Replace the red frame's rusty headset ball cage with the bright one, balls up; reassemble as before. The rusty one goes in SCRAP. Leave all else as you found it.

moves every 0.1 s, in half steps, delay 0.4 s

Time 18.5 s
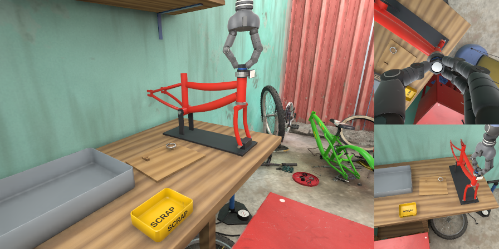C518 R553507458500600499600500492023t500476676i515521677m485522677e636380516

R502494499501400502500e503480488
R502494499501402502500
R502494499500404500500e502480484
R502492499500402500500
R502492499500402500500
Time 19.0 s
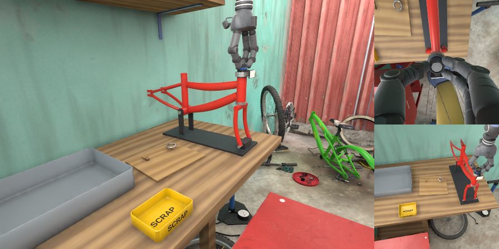C518 R553507457501600500567500574023t500475676i515520677m485522677e636375512

R502492499500402500500e501478482
R502492499500412500500e500478480
R501492497500446500500t500519493i500490496m500487495
hold
R502492499500498500500
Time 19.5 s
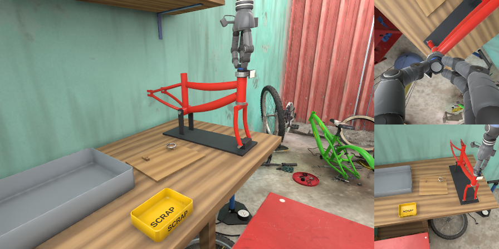C518 R553507457500600500484500599023t500475676i515519677m485521677e637369508

hold
hold
R501496497500500500500
hold
R501496497
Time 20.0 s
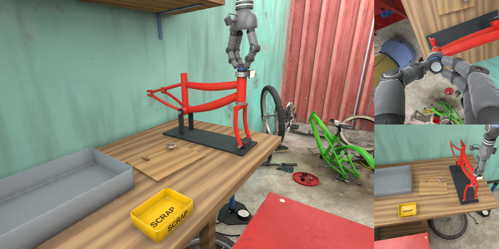C518 R553507457500600499452501588023t500475676i515519677m485521677e637366505

hold
R501498497
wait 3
R501496497t500517494i500491497m500488496e498510510
R501494497502502499500t500508498i500496499m500494498e498518516
Rt500499500i500501500m500501500e497524519
R501496497500502500500t500498500i500502500m500502500e497524519
Rt500497500i500503500m500503500e498524520
R503498497500508500500t500497500i500504500m500503500e496532526
R503500497500538500500t500496500i500508500m500506500e494542531
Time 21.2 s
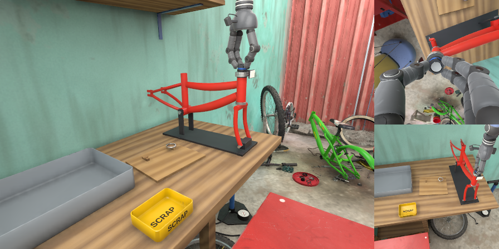C518 R553507457500600500453500588024t500474676i515520677m485521677e636368507

R501498497501572502500t500497500i500509501m500506501
R501498497501592502500
R500498496500596500500i500503501
R500498496500600500500e494524511
R500498496502600499500m500501500
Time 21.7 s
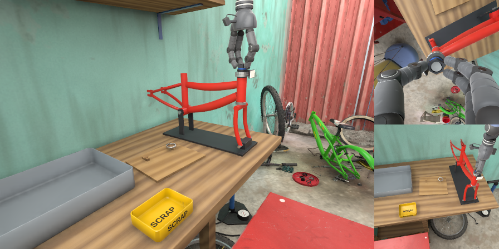C518 R553507458500600499471501596036t500469676i515526677m485527677e636375512

R501496497502600499500
R501496497501600502500e498524516
R501498497501600502500
R503498497500600500500e498520512
R502498495500598500500
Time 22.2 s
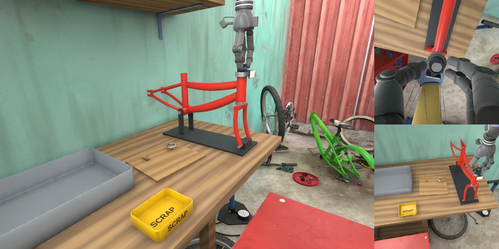C518 R553507457500600500558500582041t500468676i515531678m485530678e635381516

R500498496501598502500e497516508
R500498496501596502500e499504503
R501496497500592500500
R501496497500592500500e499514507
R501496497500594500500
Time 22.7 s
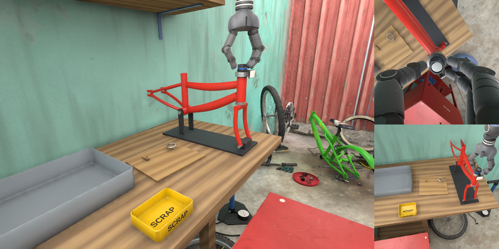C518 R553507458500600500600500504041t500468676i515531678m485531678e635386520

R501498497500598500500
R501498497500598500500e498520510
R501498497500600500500
R502496495501600502500e497516508
R502498495501600502500
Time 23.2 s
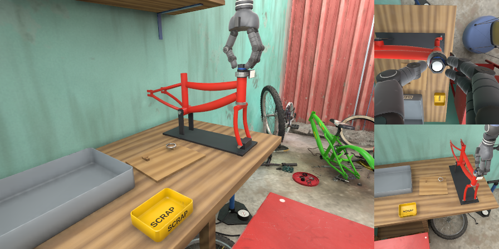C518 R553507458500600500567500426041t500468676i515531678m485531678e635388521

R503498497500600500500
R501498497500598500500e496520506
R499496498500600500500
R501498497500598500500e496518506
R503498497500598500500
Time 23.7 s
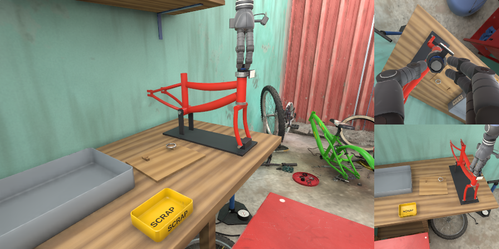C518 R553507457499600500482500402041t500468676i515531678m485531678e634393523

R503498497500596500500t500505500i500495500m500495500e499516507
R501498497500596500500t500508500i500492500m500493500
R500496496501594502500t500505499i500495499m500496499
R500496496501572502500t500511496i500493497m500493497e499508503
R501498497500532500500t500517493i500489496m500489496e502488495
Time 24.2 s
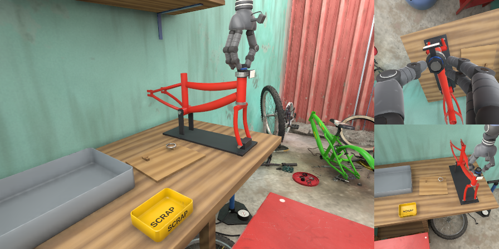C518 R553507458500600500411500454041t500468676i515531678m485531678e633397525

R500496496t500517493i500489496m500489496e503480492
R498496496500498500500t500519493i500488496m500489497e503482492
R498496496500472500500e504484494
R498494496500434500500i500488497
R500494496500408500500e502486495
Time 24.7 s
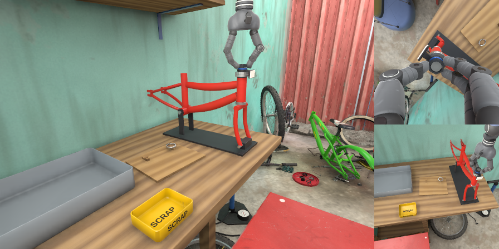C518 R553507458500600500401500511025t500474675i515522676m485521676e633398525

R500496496500400500500t500519493
R500496496500398500500e504484494
R500496496500398500500
R500496496500396500500e503484492
R500496496502398499500
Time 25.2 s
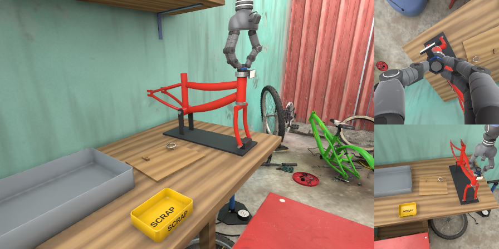C518 R553507458500600500404500472024t500475675i515522676m485520676e634393523

R501496497502398499500e500484489
R500496496500400500500
R501496497500404500500
R501496497502408499500
R501496497502410499500
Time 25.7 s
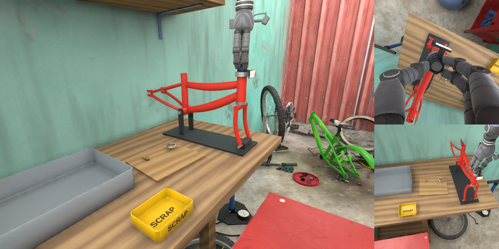C518 R553507458500600500473500404024t500475675i515522677m485520676e634389521

R501496497500406500500
R501496497500402500500
R501496497500400500500i500486495e500484491
R501496497500400500500
R501496497501400502500
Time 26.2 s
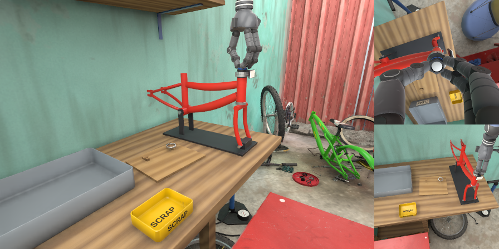C518 R553507458500600500556500417023t500476675i515522677m485520676e635386519

R502496499501398502500e504482489
R502496499500398500500
R502496499500400500500
R500494500500402500500e503482488
R500494500501400502500
